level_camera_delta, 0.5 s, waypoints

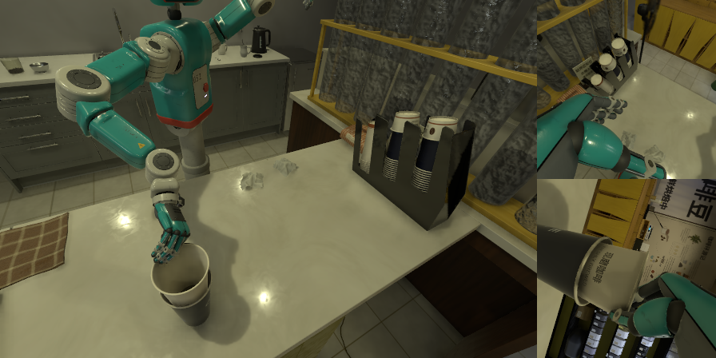R -157 386 226, -32 64 -70, 87 -9 -48, 0, tips 10 26 82, 14 32 83, 3 33 83, -9 31 81, -17 30 72. L 73 37 757, -32 67 -67, -91 -41 2, 63, tips 10 8 81, 14 -69 82, 3 -70 83, -8 -70 80, -19 -69 68. Camera 1568, 4 65 76, 100 -6 0

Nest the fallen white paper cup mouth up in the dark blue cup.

R500534500t499510497i499496499m500496498r501499500l500500500 L500500500500500500500
